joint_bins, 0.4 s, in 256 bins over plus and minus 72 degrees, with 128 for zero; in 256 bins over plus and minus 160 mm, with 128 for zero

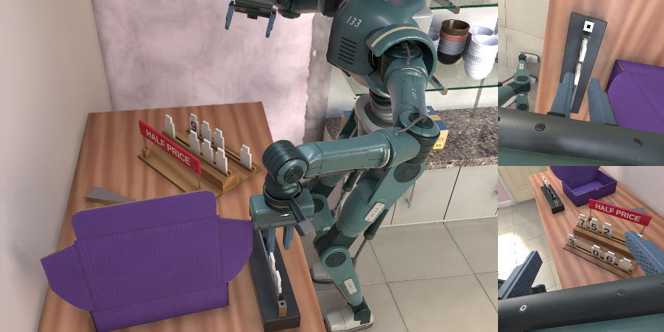R joints 39 61 -17 134 -78 60 -19, 377 -118 327, 32 85 -43, 95 -29 14, 110. L joints 86 76 -74 60 -94 101 77, 422 617 195, 0 -6 -100, 100 5 0, 20. Torso joints 431. Base. Camera 578 1291 925, -11 -78 -61, -99 14 0

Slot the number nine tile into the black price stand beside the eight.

128 128 128 128 128 128 128 255 126 132 132 171 136 131 165 47 128 128 128 128
